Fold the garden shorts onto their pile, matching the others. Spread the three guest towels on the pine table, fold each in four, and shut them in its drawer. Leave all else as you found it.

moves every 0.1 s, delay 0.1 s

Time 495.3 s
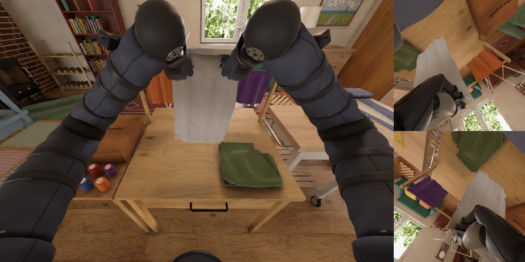C542 R534521361502483598500599517000t516537625i521549625m507548626r488547622l473549609e591551307 L486521362501483598500402483000t516460625i521448626m506452626r488451623l472450609e430554314 E500541

hold
hold
hold
hold
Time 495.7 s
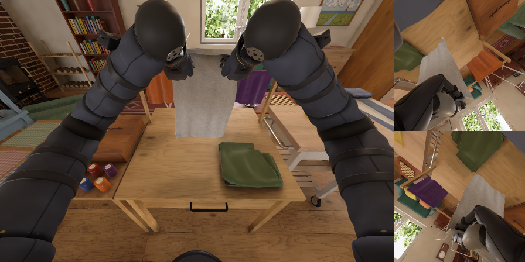C542 R534521361502483598500599517000t516537625i521549625m507548626r488547622l473549609e591551307 L486521362501483598500402483000t516460625i521448626m506452626r488451623l472450609e430554314 E500541

hold
hold
hold
hold
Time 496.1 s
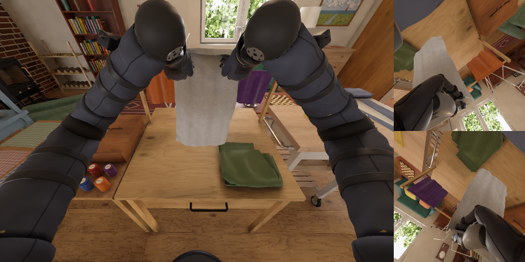C542 R534521361502483598500599517000t516537625i521549625m507548626r488547622l473549609e591551307 L486521362501483598500402483000t516460625i521448626m506452626r488451623l472450609e430554314 E500541

hold
hold
hold
hold
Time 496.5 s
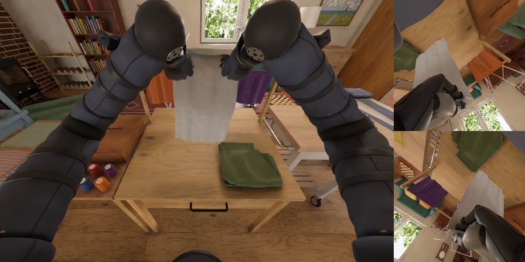C542 R534521361502483598500599517000t516537625i521549625m507548626r488547622l473549609e591551307 L486521362501483598500402483000t516460625i521448626m506452626r488451623l472450609e430554314 E500541

hold
R499501507e504496498 L499501507e494495500
R499503515e505491497 L499503515e491494498
R498505523 L498505523e492497498
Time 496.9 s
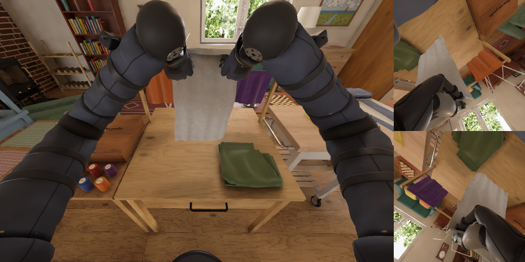C542 R533522364502483598500598517000t516537625i521549625m507548626r488547622l473549609e592549307 L486522365501482598500402482000t516460625i521448626m506452626r488451623l472450609e428552314 E500541

R497507529 L497507529
R497509532 L496508532
R497509532 L497509532
R497509531 L497509531
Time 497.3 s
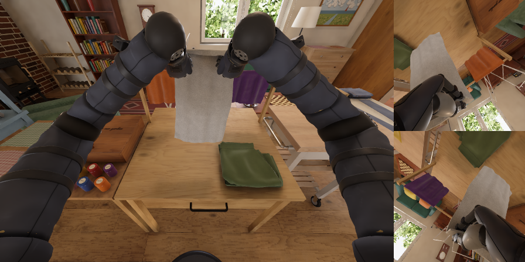C542 R532525377502483599500599517000t516537625i521549625m507548626r488547622l473549609e590551307 L485525378501483599500401483000t516460625i521448626m506452626r488451623l472450609e426554313 E500541

R497510530 L497509530
R497510530 L497510531
R497510531 L497511531
R497511531 L497512530
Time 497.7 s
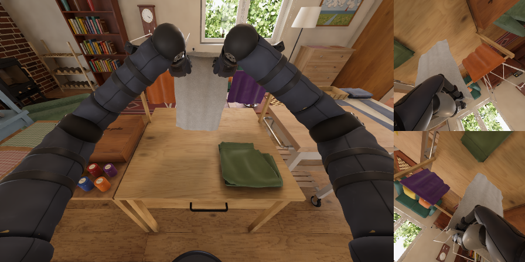C542 R531529390502483598500599517000t516537625i521549625m507548626r488547622l473549609e587552309 L483529391501483598500402483000t516460625i521448626m506452626r488451623l472450609e427555313 E500541

R497512530 L497512530
R497512529 L497511530
R497512529499500500500 L498511529499501500500
R497513529498500500500 L498513529498501500500
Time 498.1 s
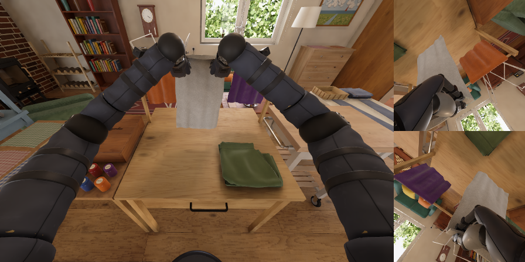C542 R530535405502483599500599517000t516537625i521549625m507548626r488547622l473549609e580553311 L482534405502483599500401483000t516460625i521448626m506452626r488451623l472450609e431556314 E500541

R497513529498500500500 L497513529498500500500
R497514529498499500500 L497514529498500500500
R497514528498499500500 L497515528498500500500
R497515527498500500500 L498516528498500500500
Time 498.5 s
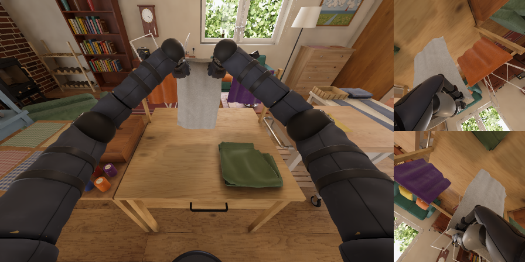C542 R529541418502486599500599514000t516537625i521549625m507548626r488547622l473549609e572553313 L481541418501486599500401486000t516460625i521448626m506452626r488451623l472450609e437555315 E500541

R497516527497500500500 L498516528497501500500
R496517528 L497516528497501500500
R496516527498500500500 L497515527498500500500
R497513521498500500500 L499514521498500500500
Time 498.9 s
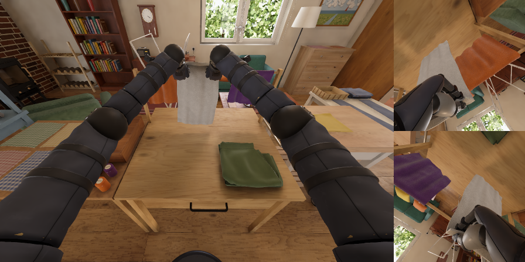C542 R528548430502490599501599510000t516537625i521549625m507548626r488547622l473549609e559550314 L480548431501490599500401490000t516460625i521448626m506452626r488451623l472450609e447551315 E500541

R499509514 L500510514
R499505507 L500505507
hold
L500499499
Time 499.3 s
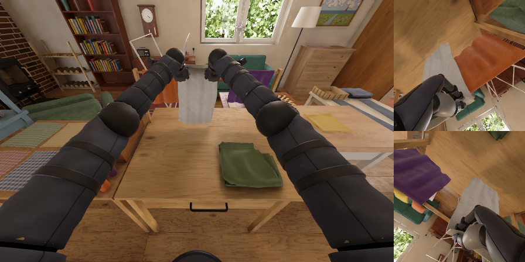C542 R527551434502491600500600509000t516537625i521549625m507548626r488547622l473549609e552548314 L480551435502491600500400491000t516460625i521448626m506452626r488452623l472450609e453549315 E500541

R500499499499500500500
hold
hold
hold
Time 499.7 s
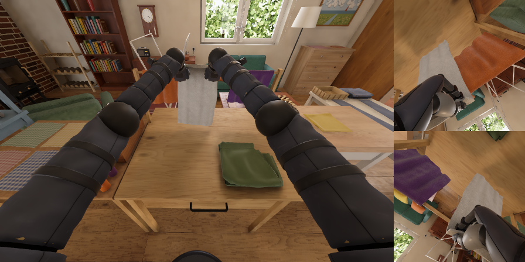C542 R527551434502491600501600508000t516537625i521549625m507548626r488547622l473549609e551548314 L479551435502491600500400491000t516460625i521448626m506452626r488452623l472450609e453549315 E500541

hold
hold
hold
R500500500
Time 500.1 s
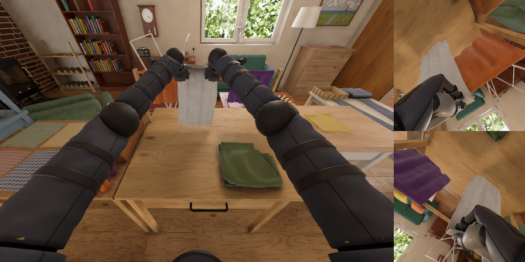C542 R527551434502491600501600508000t516537625i521549625m507548626r488547622l473549609e551548314 L480551435502491600500400491000t516460625i521448626m506452626r488452623l472450609e453549315 E500541

hold
hold
hold
hold
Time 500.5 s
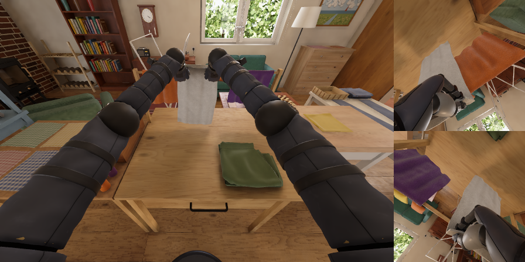C542 R527551434502491600501600509000t516537625i521549625m507548626r488547622l473549609e551548314 L480551435502491600500400491000t516460625i521448626m506452626r488452623l472450609e453549315 E500541

hold
hold
hold
hold
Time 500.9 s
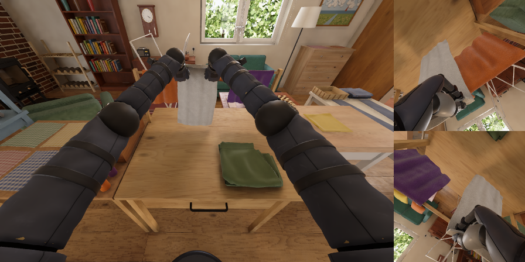C542 R527551434502491600501600509000t516537625i521549625m507548626r488547622l473549609e551548314 L480551435502491600500400491000t516460625i521448626m506452626r488452623l472450609e453549315 E500541

hold
hold
hold
hold
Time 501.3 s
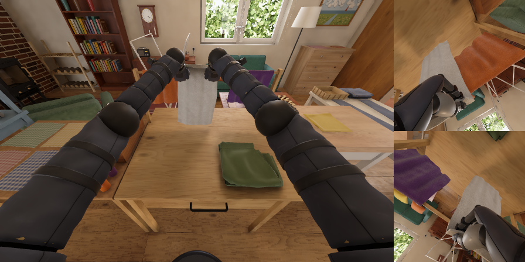C542 R527551434502491600501600509000t516537625i521549625m507548626r488547622l473549609e551548314 L480551435502491600500400491000t516460625i521448626m506452626r488452623l472450609e453549315 E500541

hold
hold
hold
hold
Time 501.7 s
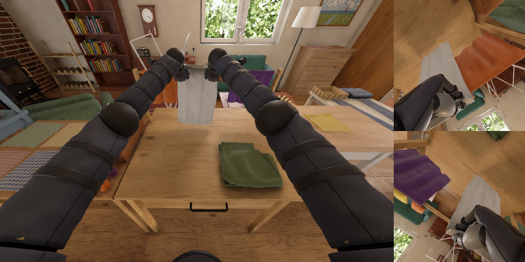C542 R527551434502491600501600509000t516537625i521549625m507548626r488547622l473549609e551548314 L480551435502491600500400491000t516460625i521448626m506452626r488452623l472450609e453549315 E500541

hold
hold
hold
hold
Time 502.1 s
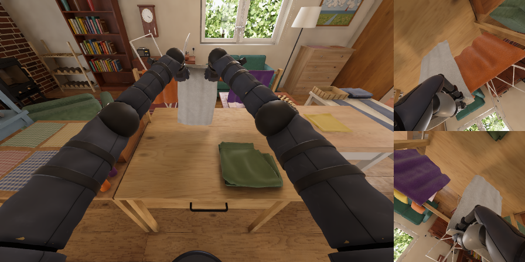C542 R527551434502491600501600509000t516537625i521549625m507548626r488547622l473549609e551548314 L480551435502491600500400491000t516460625i521448626m506452626r488452623l472450609e453549315 E500541

hold
R500507499498500500500 L500507499497500500500
R500515498496500500500 L500515498495500500500e500499499
R500519497495500501500e502502500 L500518498495500500500e496499500
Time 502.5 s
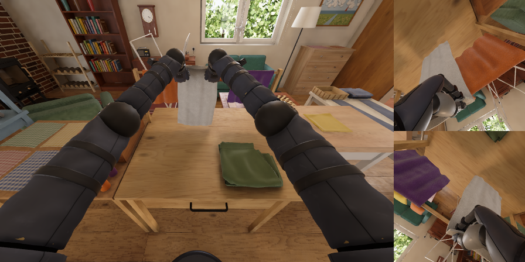C542 R527553434502493600501600507000t516537625i521549625m507548626r488547622l473549609e551548314 L480553435502494600500400494000t516461625i521448626m506452626r488452623l472450609e454549315 E500541

R500518496494500501500 L499518496495500500500e494502501
R500516488494500500500 L499517488493500500500e484507501
R500515479493500500500 L500516479493500500500
R501513469493500500500 L500513469493500500500
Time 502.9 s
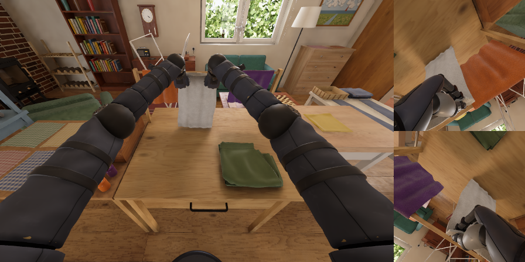C542 R527562429502504600500600496000t516537625i521549625m507548626r488547622l473549609e558552314 L479562430501504600500400504000t516461625i521448626m506452626r488452622l472450609e446552315 E500541

R500512460493500500500 L499512460493500500500
R500514456493500500500 L498513456493500500500
R500516457493500500500 L499516457493500500500
R500520460492500500500 L499520460492500500500
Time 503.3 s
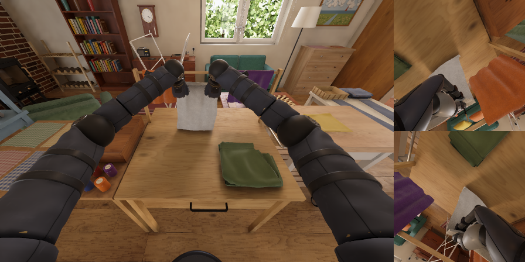C542 R527569411502514599500599486000t516537625i521549625m507548626r488547622l473549609e573560313 L479569412502514599500401514000t516461625i521448626m506452626r488452622l472450609e430559314 E500541

R500523464492500500500 L499523464492500500500
R500526467492500500500 L499525467492500500500
R500528468492500500500 L499528468492500500500
R500529468492500500500 L500529468492500500500
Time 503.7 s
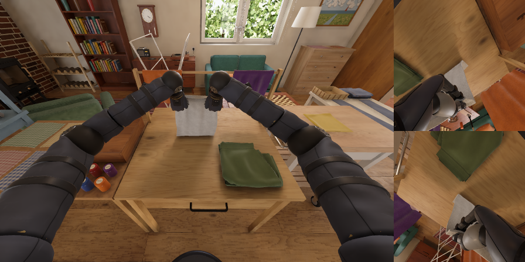C542 R526581395501526597500597474000t516537625i521549625m507548626r488547622l473549609e581567310 L479581396502526597501403526000t516461625i521448626m506452626r488452622l472450609e422566311 E500541

R500530468492501500500 L500529468492500500500
R500530469492501500500 L499529469493500500500
R500529470493500501500 L499530470493500500500
R500528470493500501500 L499529470493500500500
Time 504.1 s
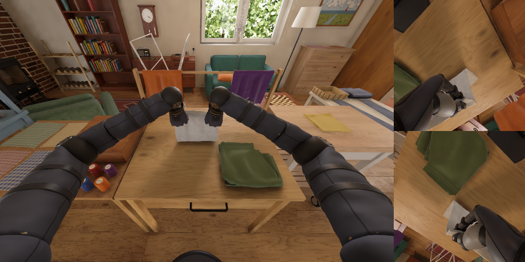C542 R526595381501536593499593464000t516537625i521548625m507548626r488547622l473549609e585574307 L478595382502536593501407536000t516461625i521448626m506452626r488452622l472450609e417573308 E500541

R500529469493500500500 L500528469493500500500
R499529469493500500500 L499529469493500500500
R499529469494500500500 L499529469493500500500
R500529469494500500500 L499529469494500500500
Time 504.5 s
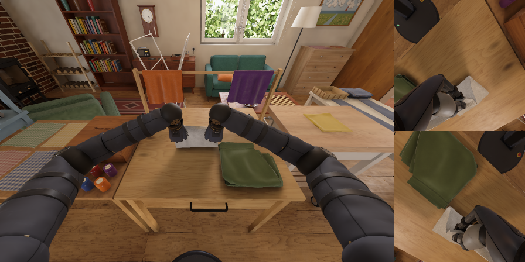C542 R526608367501545589499589455000t516537625i521548625m507548626r488547622l473549609e589581303 L478608368502545589501411545000t516461625i521448626m506452626r488452622l472450609e413580304 E500541

R500529469493500500500 L499529469494500500500
R500529470493500500500 L500529470493500500500
R500528471494500500500 L500528472493499500500
R499527473494500500500 L500527473494500500500
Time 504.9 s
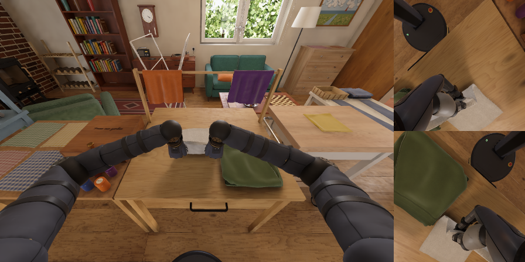C542 R525621354501554584499584446000t516537625i521548625m507548626r488547622l473549609e592588298 L478621355501554584501416554000t516461625i521448626m506452625r488452622l472450609e410586300 E500541

R499525474494500500500 L499526473494500500500
R500524475494500500500 L499524474494500500500
R500524475494500500500 L499523476494500500500
R499523477495500500500 L499523477495500500500
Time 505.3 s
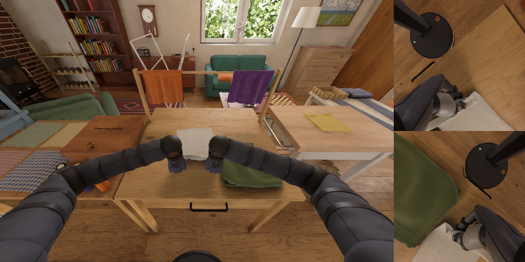C542 R525632342501561579499579439000t516537625i521548625m507548626r488547622l473549609e594594294 L477632343501561579501421561000t516461625i521448626m506452625r488452622l472450609e408592296 E500541

R499522478495500500500 L499523478495500500500
R500521479495500500500 L500520479495500500500
R500518480495500500500 L500518480495500500500
R500516481495500500500 L499516481495500500500
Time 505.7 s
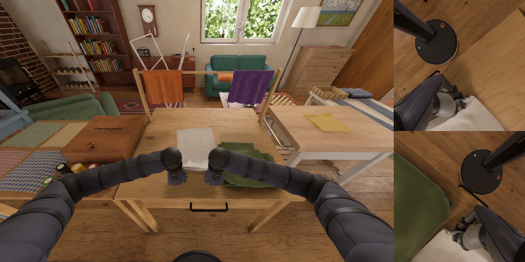C542 R525642333501566575499575434000t516537625i521548625m507548626r488547622l473549609e594598291 L477642334501566575501425566000t516461625i521449626m506452625r488452622l472450609e407596292 E500541

R500514483496500500500 L499514483496500500500
R500512485497500500500 L500512484497500500500
R500511485497501500500 L500510486497500500500
R500509486497501500500 L500509487497500500500
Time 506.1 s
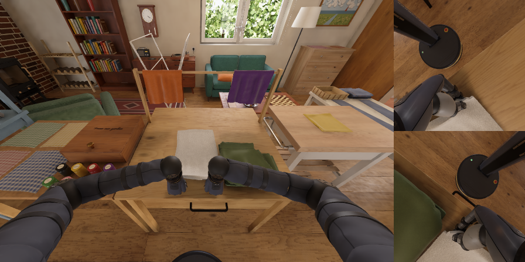C542 R524648326502570571499571430000t516537625i521548625m507548626r488547622l473549609e595601288 L477647326501570571501429570000t516461625i521449626m506452625r488452622l472450609e406599289 E500541

R500507488497500500500 L500508488497500500500
R500505492 L500504492
hold
hold
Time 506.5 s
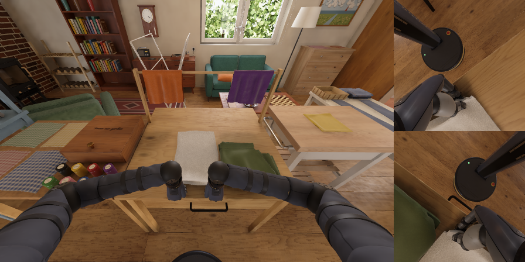C542 R524650322502572569499569428000t516537625i521548625m507548626r488547622l473549609e595602287 L477650323501572569502431572000t516461625i521449626m506452625r488452622l472450609e405600288 E500541

R500499500
hold
L500500500
hold
R500500501
hold
L500500500
hold
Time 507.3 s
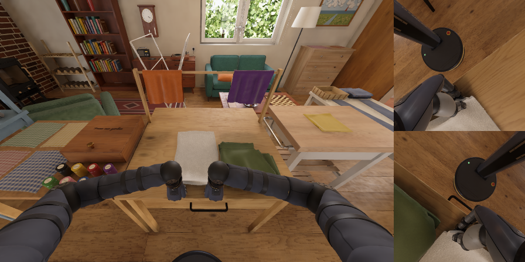C542 R524650322502572569499570428000t516537625i521548625m507548626r488547622l473549609e595602287 L477650323501572569501431572000t516461625i521449626m506452625r488452622l472450609e405600288 E500541

Rt504536481i497481490m498489494r500501500l499501500 Lt504462480i498520490m499511494r500500499l500500501
Rt502522490i499493496m498499497r499509501l499506501 L500500500t502477490i499508496m498500498r499493500l498493502
Rt500498498i500514502m498513500r499517502l498518501 Lt500503498i500490500m498486501r499482500l499483501
Rt499484500i500524502m498518500r499526502l500524500 Lt499518500i499483501m501481501r500480500l501477500
Rt499482500i499520500m498521500r501518500 Lt499522500i500481499m501477501l502482499
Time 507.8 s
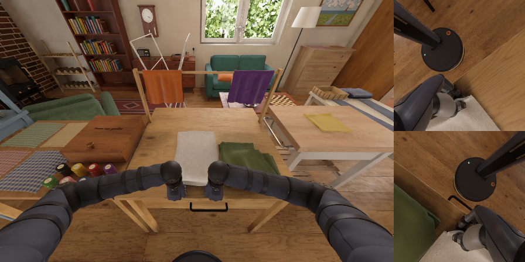C542 R524650322502572569499570428003t515538623i522555626m505555625r487559623l471560610e595602287 L477650323501572569502431572001t516460624i521443626m504445626r487441622l471440610e405600288 E500541

Ri499514499r501510498l501509499 Lt499518500m500486499r501491499
Rt500495500i500505499l501503499 Lt500506499i500494499r500495500
Ri500501500m500502500 Li500499500m500499500
Lt500499500l500499500
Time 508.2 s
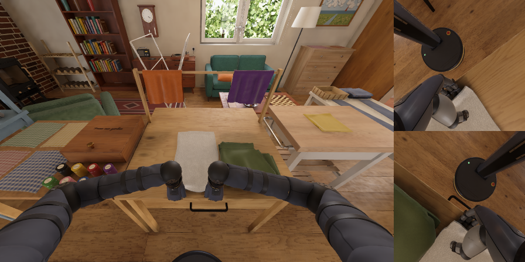C542 R524650322502572569499569428037t515521624i521573626m504573625r488573621l473574609e595602287 L477650323501572569501431572037t515480624i521427625m504427625r487428622l472426610e405600288 E500541

Lm500501500r500499500
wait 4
R500500499 L500500499
R500499495499500500500 L500500496
R500499491498500500500 L500500492499500500500
R500499488498500500500 L500499488497500500500
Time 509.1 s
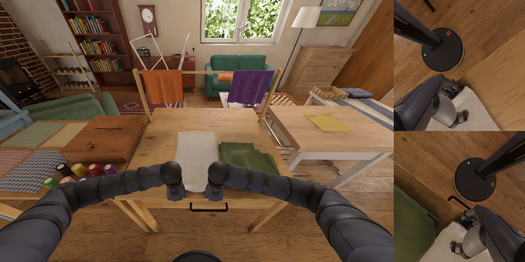C542 R524650321502572569499569428036t515521624i521572626m504573625r488573621l473574609e595602287 L477650322501572569501431572036t515479624i521428625m504428625r487427622l472425610e405600288 E500541

R500498487498500500500 L500498486497500500500
R500497488497500500500 L500497487497500500500
R499496489496500500500 L500496489497500500500
R499496492496500500500 L500495493496500500500
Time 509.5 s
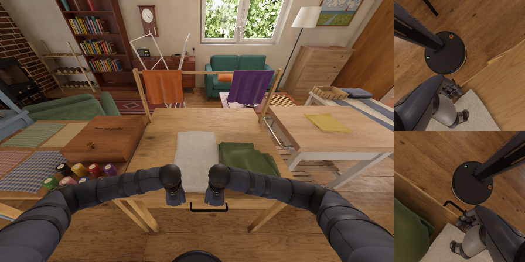C542 R524649315501575566499566425036t515521624i521572626m504573625r488573621l473574609e595603286 L477649316501575566502434575036t515479624i521428625m504428625r487427622l472425610e405601287 E500541

R500493495496500500500 L500493495495500500500
R500487496495500500500 L500487497495500500500
R500481497494500501500 L500481497494500500500
R500475498494500500500e500483514 L500476498494500500500e501487511
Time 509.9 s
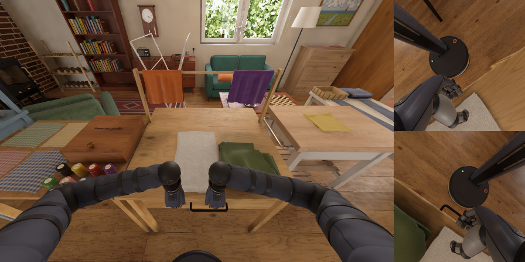C542 R524644313501580560499560420036t515521624i521572626m504573625r488573621l473574609e595601288 L477644314501580560502440580036t515479624i521428625m504428625r487427622l472425610e405599289 E500541

R500474499494500500500e501473520 L500473499494500500500e500480515
R500477500495500500500e502473518 L500477500495500500500e500481513
R500484500497500500500e502479512 L500484500497500500500e500485510
R500492500498500500500 L500492500e500491505
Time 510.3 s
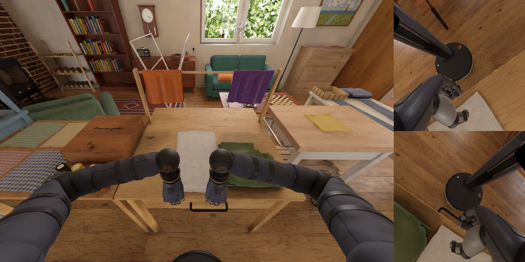C542 R524634312501584554499554416036t515521624i521572626m504573625r488573621l473574609e596590295 L477634313502584554501446584036t515479624i521428625m504428625r487427622l472425610e405591294 E500541

R500498500
hold
hold
hold
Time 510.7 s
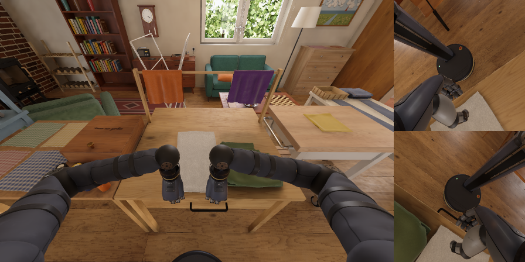C542 R524633312501585553499553415036t515521624i521572626m504573625r488573621l473574609e596590295 L477633313501585553502447585036t515479624i521428625m504428625r487427622l472425610e405590295 E500541

hold
hold
R500501500
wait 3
B506500500
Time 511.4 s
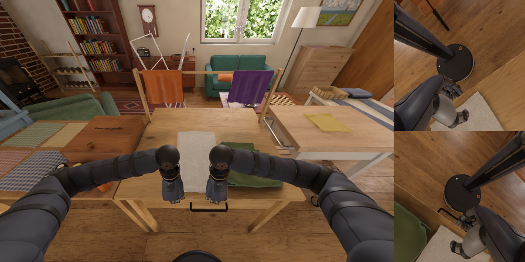C542 R524633312501585553499553415036t515521624i521572626m504573625r488573621l473574609e596590295 L477633313501585553502447585036t515479624i521428625m504428625r487427622l472425610e405590295 E500541

B520500500
B535500500
B543500500
B541500500
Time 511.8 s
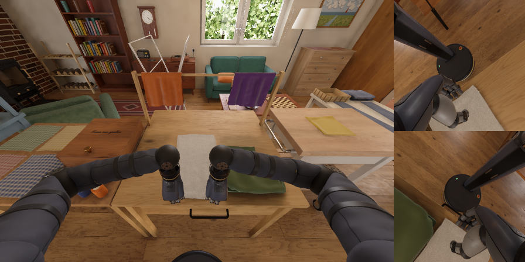C541 R524633312501585553499553415036t515521624i521572626m504573625r488573621l473574609e596590294 L477633313501584554502446584036t515479624i521428625m504428625r487427622l472425610e405591294 E500541

B530500500
R500497495501500500500 B513500500
R500497493
hold
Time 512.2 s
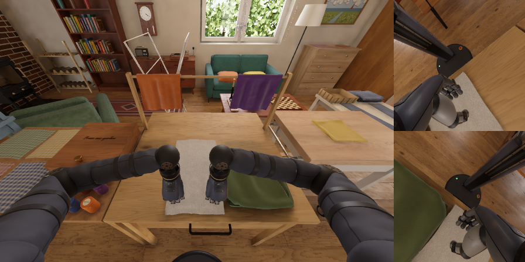C542 R524633311501585552499552415036t515521624i521572626m504573625r488573621l473574609e596590293 L477633312501585553501447585036t515479624i521428625m504428625r487427622l472425610e405590293 E500541

hold
hold
hold
hold
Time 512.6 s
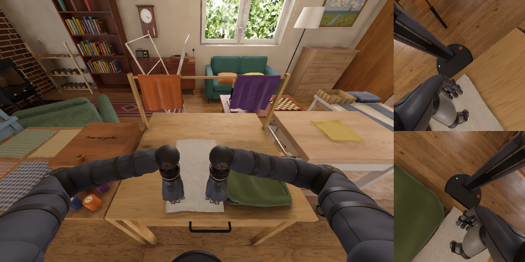C542 R524634312501585553499553415036t515521624i521572626m504573625r488573621l473574609e596590294 L477633313501585553502447585036t515479624i521428625m504428625r487427622l472425610e405590294 E500541

hold
hold
hold
R500499506499504501500 L500499506499496499500
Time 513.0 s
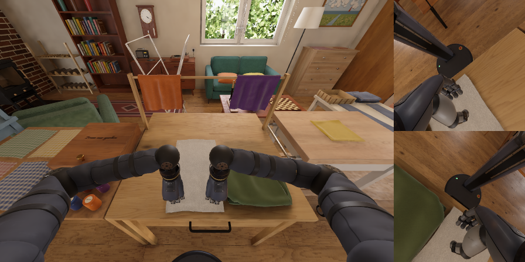C542 R524633312501585553499553415036t515521624i521572626m504573625r488573621l473574609e596590295 L477633313501585553502447585036t515479624i521428625m504428625r487427622l472425610e405590295 E500541

R500497510498508502500 L500497510498492498500
R500495515497513502500 L501496515497488498500
R500493519497516503500 L501495519497484497500
R500494521497517503500 L501495521496482497500
